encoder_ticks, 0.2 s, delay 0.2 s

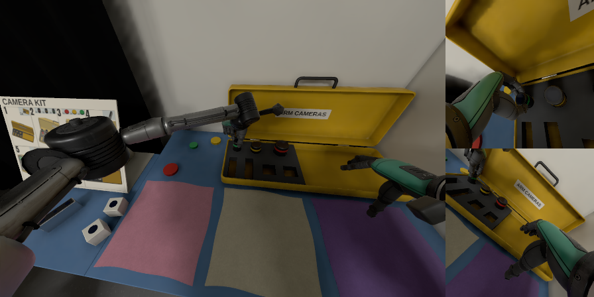R joints 2 29 24 144 42 -85 5, 438 -287 868, 21 5 -98, 96 15 21, 96, tips 15 -12 123, 21 106 124, 4 106 125, -13 107 122, -28 104 102. L joints 94 19 -86 82 44 -87 85, 635 28 829, 0 0 -100, -94 -35 0, 24, tips 15 -26 124, 24 -65 125, 6 -66 126, -10 -43 55, -22 -42 51. Torso joints 163. Base. Head 8 30. Camera 191 13 1208, 72 12 -69, 14 -99 -3
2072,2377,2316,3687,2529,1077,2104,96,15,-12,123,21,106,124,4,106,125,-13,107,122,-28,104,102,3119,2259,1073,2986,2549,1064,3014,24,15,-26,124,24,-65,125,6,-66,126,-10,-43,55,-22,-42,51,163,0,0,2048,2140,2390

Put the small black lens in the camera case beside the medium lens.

2072,2377,2316,3687,2529,1077,2104,96,15,-12,123,21,106,124,4,106,125,-13,107,122,-28,104,102,3104,2256,1067,2978,2536,1077,3019,10,16,-47,118,22,-55,122,5,-54,121,-10,-43,55,-22,-42,51,163,0,0,2048,2139,2390
